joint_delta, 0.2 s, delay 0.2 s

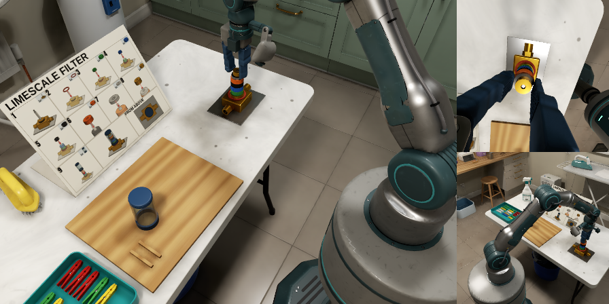R joints 6 41 85 -1 58 -105, 640 -65 138, -6 0 -100, -98 -16 6, 35. Torso joints 106. Base. Camera -48 597 876, 49 -43 -76, -66 -75 0

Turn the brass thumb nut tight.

R502502494478487001500 B500500500
